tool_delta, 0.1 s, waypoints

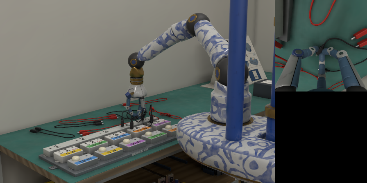R -11 584 1895, 0 100 0, -58 0 82, 8, tips 0 -16 147, 6 8 143, -7 8 144. Base. Camera 599, 0 24 97, 100 2 0

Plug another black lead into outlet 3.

R499500480500501501504t500498500i502501500m498501500 B500500500
